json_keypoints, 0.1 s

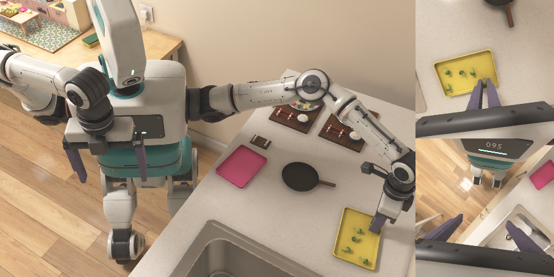R 373 5 278, 0 0 -100, 0 100 0, 128. L 371 691 24, 0 0 -100, -86 51 0, 12. Base. Camera 929 210 991, -68 1 -73, 2 100 0
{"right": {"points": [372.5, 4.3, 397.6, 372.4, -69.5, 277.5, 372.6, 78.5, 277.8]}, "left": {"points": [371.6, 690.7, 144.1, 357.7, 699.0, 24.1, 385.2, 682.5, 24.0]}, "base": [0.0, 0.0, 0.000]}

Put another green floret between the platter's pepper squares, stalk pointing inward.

{"right": {"points": [372.4, 4.3, 397.7, 372.2, -69.5, 277.5, 372.6, 78.5, 277.8]}, "left": {"points": [360.1, 692.9, 153.9, 346.6, 700.9, 33.9, 373.5, 684.9, 33.9]}}
